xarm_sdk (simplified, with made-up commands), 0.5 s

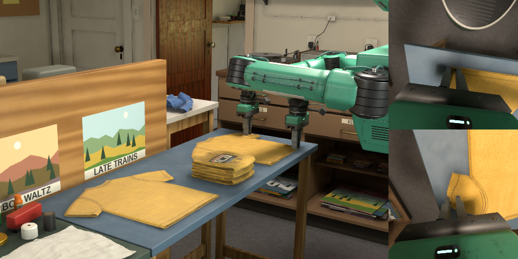R 677 -185 14, 0 0 -100, -1 100 0, 14. L 431 -116 15, 1 0 -100, 1 100 0, 13. Base. Camera -327 1707 579, 54 -80 -25, -83 -56 1
right.set_servo_cartesian([676.6, -185.2, 14.3, -179.9, 0.0, -179.5])
right.set_gripper_position(109)
left.set_servo_cartesian([431.5, -116.1, 14.5, -180.0, 0.5, 179.4])
left.set_gripper_position(103)
base.move(0.0, 0.0, 0.0)

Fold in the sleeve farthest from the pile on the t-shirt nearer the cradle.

right.set_servo_cartesian([676.0, -179.0, 11.2, -179.9, -0.1, -179.1])
right.set_gripper_position(56)
left.set_servo_cartesian([431.6, -109.9, 11.6, -180.0, 0.4, 179.4])
left.set_gripper_position(44)
base.move(0.0, 0.1, 0.0)
